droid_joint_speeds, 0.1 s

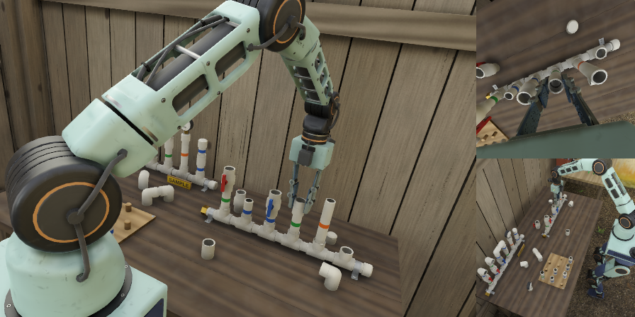R joints 27 46 14 79 -13 57 -3, 588 -181 154, -1 -1 -100, -12 -99 1, 32. Torso joints 395. Base. Camera -177 -302 564, 85 36 -37, 43 -89 12

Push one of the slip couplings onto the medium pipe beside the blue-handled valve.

[0.00, -0.03, 0.00, 0.01, 0.00, 0.00, -0.01, 0.65, 0.000, 0.000, 0.000, 0.00]
